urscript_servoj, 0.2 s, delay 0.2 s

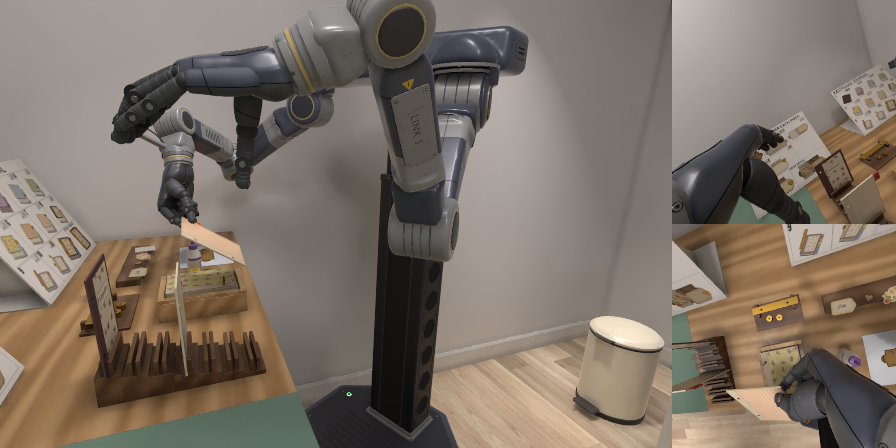R joints 65 59 -75 103 79 -88 105, 452 -167 175, -5 87 -48, 35 -44 -83, 0, tips 15 42 123, 17 54 125, 7 45 63, -10 43 56, -22 42 51. L joints 19 56 -2 83 57 -94 -23, 599 177 338, 20 -45 -87, -73 52 -44, 96, tips 15 12 123, 21 -106 124, 4 -106 125, -13 -107 122, -28 -104 102. Torso joints 594. Base. Camera 781 568 371, -69 -67 -25, -70 71 2
servoj([1.1387, 1.0346, -1.3037, 1.7993, 1.3808, -1.5311, 1.8407]) # right
rq_move(255) # right
set_thumb([0.015, 0.042, 0.123]) # right
set_index([0.017, 0.054, 0.125]) # right
set_middle([0.007, 0.045, 0.063]) # right
set_ring([-0.010, 0.043, 0.056]) # right
set_little([-0.022, 0.042, 0.051]) # right
servoj([0.3338, 0.9712, -0.0288, 1.4439, 0.9948, -1.6323, -0.3944]) # left
rq_move(0) # left
set_thumb([0.015, 0.012, 0.123]) # left
set_index([0.021, -0.106, 0.124]) # left
set_middle([0.004, -0.106, 0.125]) # left
set_ring([-0.013, -0.107, 0.122]) # left
set_little([-0.028, -0.104, 0.102]) # left
set_torso([0.594])
set_base([0.000, 0.000, 0.0000])

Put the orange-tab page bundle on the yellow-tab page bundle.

servoj([1.0387, 1.0238, -1.2889, 1.4644, 1.5324, -1.6399, 1.7610]) # right
set_thumb([0.019, 0.062, 0.114]) # right
set_index([0.020, 0.033, 0.114]) # right
set_middle([0.007, 0.045, 0.062]) # right
set_ring([-0.010, 0.044, 0.056]) # right
